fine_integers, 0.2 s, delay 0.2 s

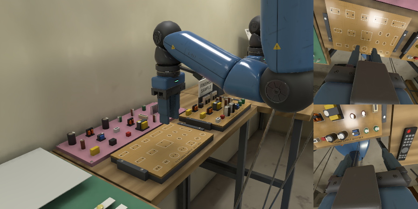R 231 -250 101, 0 0 -100, 0 -100 0, 94. L 331 170 102, 0 0 -100, 0 -100 0, 37. Camera -67 723 382, 59 -74 -34, -79 -61 -4
23077,-25009,10142,31414,0,-5,9400,33089,17016,10166,-31415,-2,27,3679

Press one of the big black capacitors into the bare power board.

23059,-25025,9319,31412,-9,-8,9400,33074,16999,9443,-31417,9,14,3679
